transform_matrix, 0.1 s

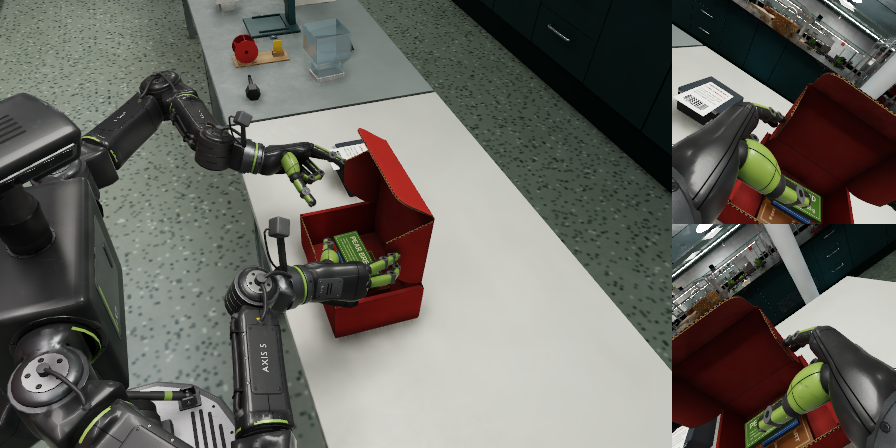R 508 -90 183, 56 73 -38, 79 -61 -1, 96, tips 15 -12 123, 24 105 124, 6 106 126, -10 40 66, -22 39 60. L 511 94 185, 55 -73 -40, -80 -60 -1, 96, tips 15 12 123, 24 -104 125, 7 -106 126, -10 -40 66, -21 -39 59. Base. Camera 269 -680 866, 23 68 -70, 95 -31 1
right matrix: 0.243 0.790 0.564 0.508 0.295 -0.614 0.732 -0.090 0.924 -0.011 -0.382 0.183; gripper: 0.096; thumb: 0.015 -0.012 0.123; index: 0.024 0.105 0.124; middle: 0.006 0.106 0.126; ring: -0.010 0.040 0.066; little: -0.022 0.039 0.060
left matrix: 0.233 -0.800 0.553 0.511 -0.322 -0.600 -0.732 0.094 0.918 -0.007 -0.397 0.185; gripper: 0.096; thumb: 0.015 0.012 0.123; index: 0.024 -0.104 0.125; middle: 0.007 -0.106 0.126; ring: -0.010 -0.040 0.066; little: -0.021 -0.039 0.059
base: 0.000 0.000 0.000

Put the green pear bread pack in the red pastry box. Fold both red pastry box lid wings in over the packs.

right matrix: 0.217 0.871 0.440 0.508 0.372 -0.491 0.788 -0.098 0.902 -0.007 -0.431 0.183; index: 0.024 0.102 0.125; middle: 0.006 0.106 0.125; little: -0.021 0.039 0.059
left matrix: 0.206 -0.880 0.428 0.511 -0.404 -0.475 -0.782 0.103 0.891 -0.012 -0.453 0.184; index: 0.023 -0.100 0.126; little: -0.022 -0.039 0.059
